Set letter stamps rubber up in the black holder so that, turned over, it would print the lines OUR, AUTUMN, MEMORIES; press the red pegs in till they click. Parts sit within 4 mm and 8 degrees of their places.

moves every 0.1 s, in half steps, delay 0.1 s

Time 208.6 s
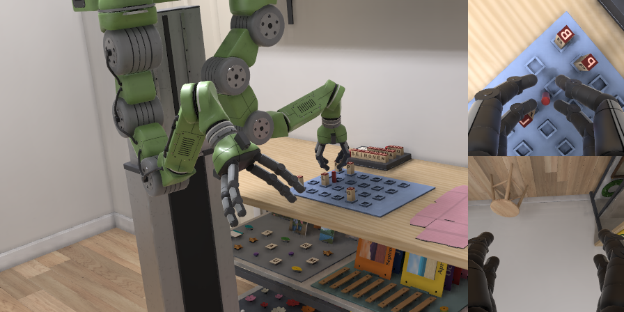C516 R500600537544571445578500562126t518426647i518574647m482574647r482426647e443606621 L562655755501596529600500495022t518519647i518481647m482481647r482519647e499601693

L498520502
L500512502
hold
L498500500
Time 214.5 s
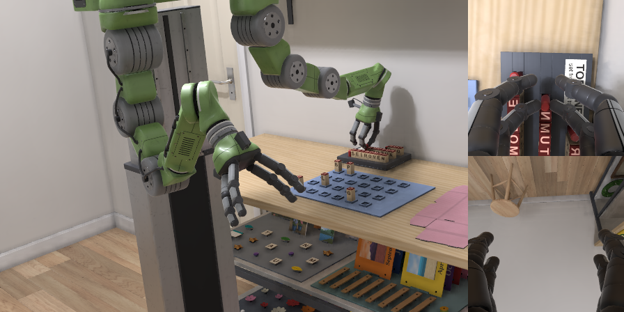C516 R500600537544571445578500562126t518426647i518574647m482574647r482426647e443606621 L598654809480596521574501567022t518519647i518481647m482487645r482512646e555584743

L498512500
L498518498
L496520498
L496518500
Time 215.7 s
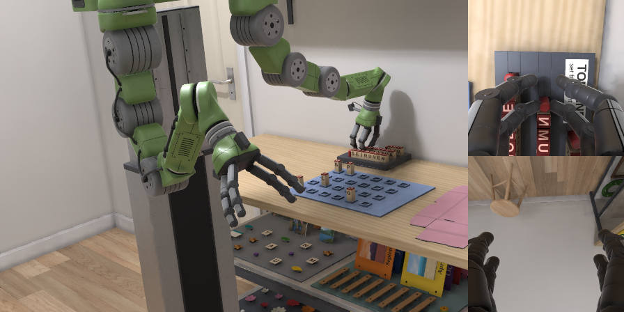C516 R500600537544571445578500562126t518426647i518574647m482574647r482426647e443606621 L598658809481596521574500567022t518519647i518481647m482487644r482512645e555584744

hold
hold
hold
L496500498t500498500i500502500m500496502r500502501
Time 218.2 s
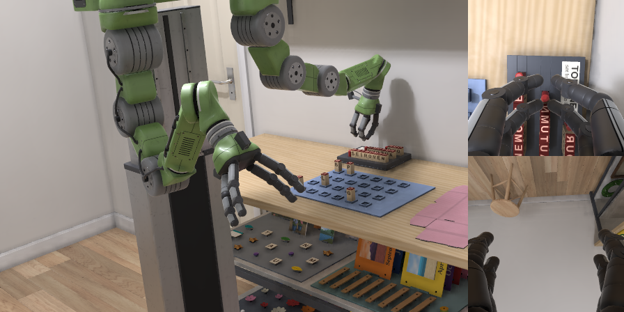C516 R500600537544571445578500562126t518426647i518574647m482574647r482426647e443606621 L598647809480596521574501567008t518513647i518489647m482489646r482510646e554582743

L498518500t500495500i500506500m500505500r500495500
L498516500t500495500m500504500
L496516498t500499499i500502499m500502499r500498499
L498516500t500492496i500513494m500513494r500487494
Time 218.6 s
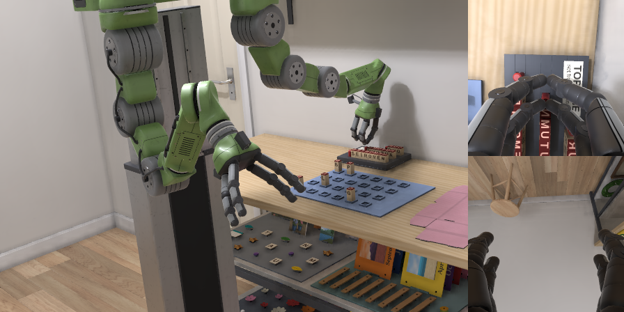C516 R500600537544571445578500562126t518426647i518574647m482574647r482426647e443606621 L598652809480596521574501567000t518507647i518494647m482493647r482507647e554583743

L498518498t500496498i500507497m500508497r500493497
L496524496t500496499
L494530496
L494530498
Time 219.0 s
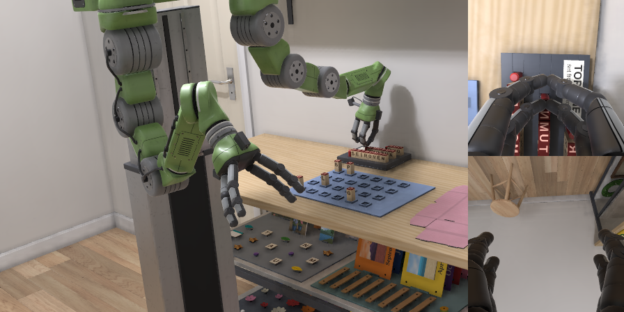C516 R500600537544571445578500562126t518426647i518574647m482574647r482426647e443606621 L598654809480596521574500567000t518507647i518495647m482494647r482507647e555583743

L494530498
hold
L494528496i500505498
L496514498t500497498
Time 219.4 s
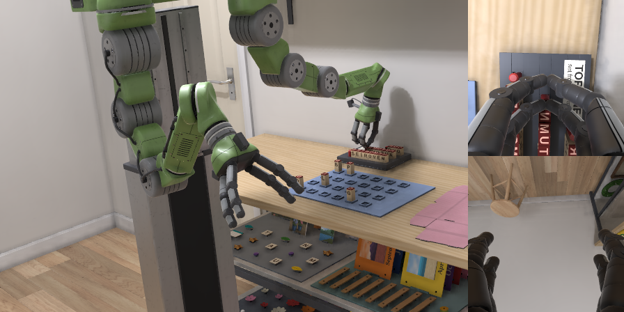C516 R499600537544571445578500562126t518426647i518574647m482574647r482426647e443606621 L598654809481596521574500567000t518507647i518495647m482493646r482507647e555583744

L496496498
L498472500
L498452500
L498460498t500497499
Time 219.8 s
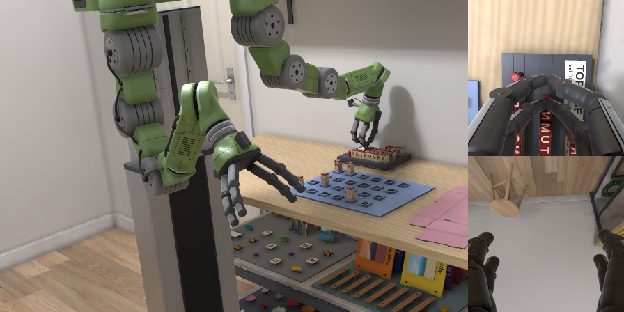C516 R501599538544571445578500562126t518426647i518574647m482574647r482426647e443606621 L598651809480596521574501567000t518507646i518495647m482494647r482506647e554583743

L494482496
Lm500506497
hold
hold
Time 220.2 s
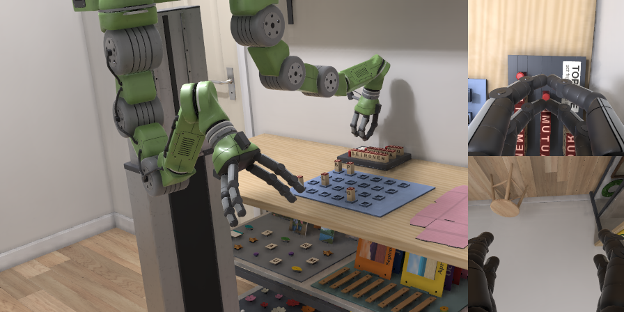C516 R500600537544571445578500562126t518426647i518574647m482574647r482426647e443606621 L597647809480596521574501567000t518507646i518495647m482494647r482506647e554582743

Lr500494497
L498500500i500504498m500505498
hold
Lt500498499
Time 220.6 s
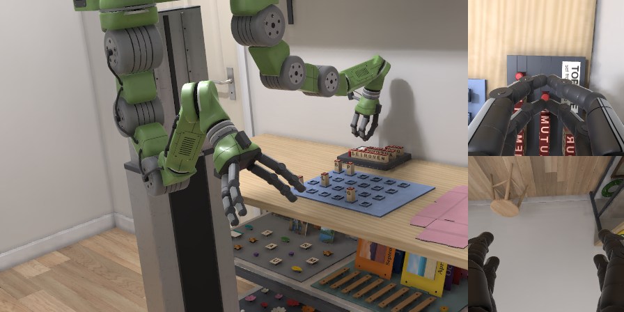C516 R500599537544571445578500562126t518426647i518574647m482574647r482426647e443606621 L598648809480596521574501567000t518507646i518495647m482494647r482506647e554582743

Lr500495498
Li500504498
hold
L496488498t500503500i500498500m500499499r500501500
L493470490t500524504i500475504m500476504r500524504
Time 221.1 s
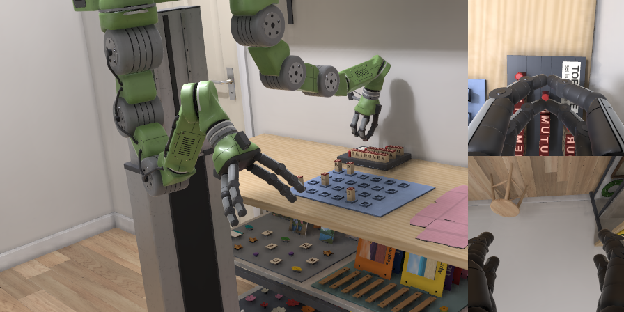C516 R500600537544571445578500562126t518426647i518574647m482574647r482426647e443606621 L598647809480596521574501567000t518508646i518495647m482494647r482507647e554582743

L482454471498500496500t500543503i500450503m500451502r500546503
L468448442496500496500t500545500i500447499m500446499r500553499
L455452419494500496500t500534496m500463496
L448460401494500496500t500517497m500483496r500518496
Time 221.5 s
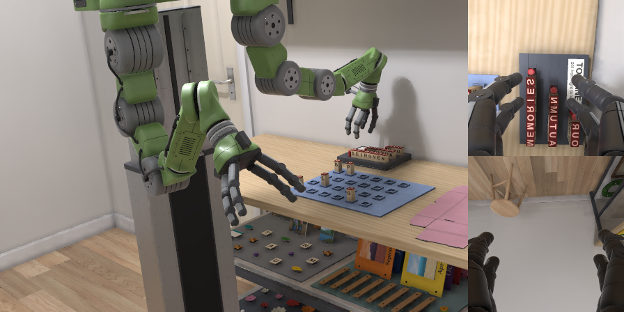C516 R500599537544571445578500562126t518426647i518574647m482574647r482426647e443606621 L593638801482596520574500567091t518553649i518447650m482446649r482553650e546586734

L443470391492500497500
L443478387492500497500
L443484387492498497500t500499500
L441488388492498497500i500501500m500501500r500499500
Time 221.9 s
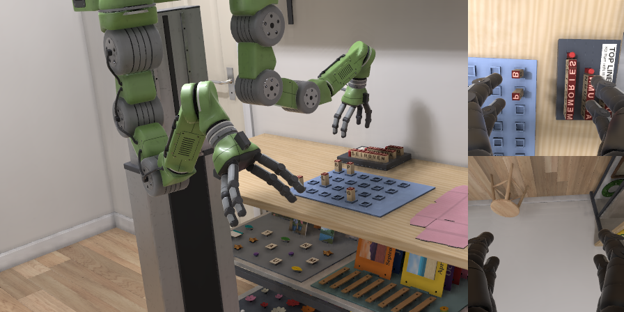C516 R500600537544571445578500562126t518426647i518574647m482574647r482426647e443606621 L583632781486598517575499567112t518564647i518437647m482436647r482564647e535590722

L443492395492500497500i500501500
L450494405492500497500
L461498424492500499500
L473500450
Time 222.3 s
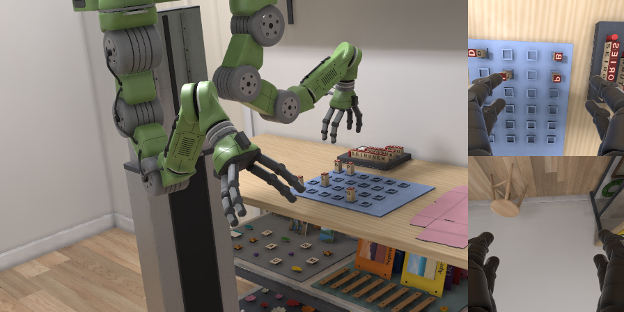C516 R500600537544571445578500562126t518426647i518574647m482574647r482426647e443606621 L570630756491599513574498567110t518563647i518437647m482437647r482563647e515591704

L484502475
L493502490
hold
hold
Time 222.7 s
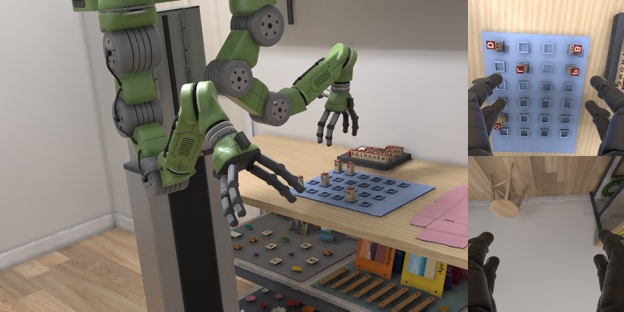C516 R500600537544571445578500562126t518426647i518574647m482574647r482426647e443606621 L567630751491599511574500567110t518563647i518437647m482437647r482563647e513591703

hold
hold
hold
hold
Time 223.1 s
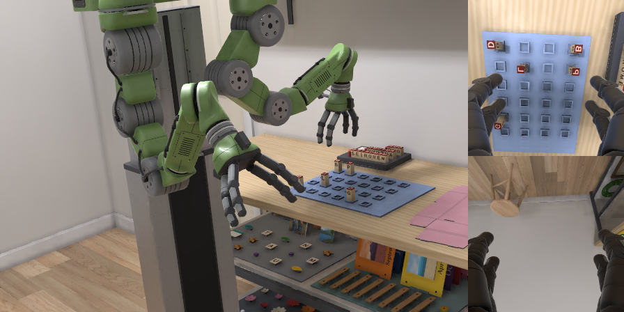C516 R500600537544571445578500562126t518426647i518574647m482574647r482426647e443606621 L567630751490599511574500567110t518563647i518437647m482437647r482563647e513590703

hold
hold
hold
hold
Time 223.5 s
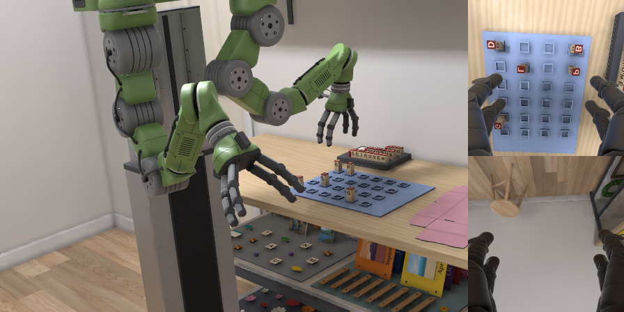C516 R500600537544571445578500562126t518426647i518574647m482574647r482426647e443606621 L567630751490599511574500567110t518563647i518437647m482437647r482563647e513590703

hold
hold
hold
hold
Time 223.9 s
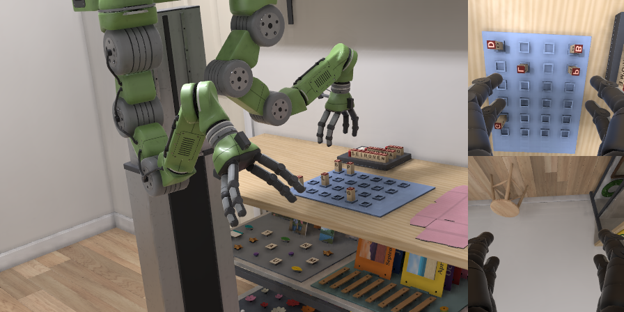C516 R500600537544571445578500562126t518426647i518574647m482574647r482426647e443606621 L567630751490599511574500567110t518563647i518437647m482437647r482563647e513590703

done
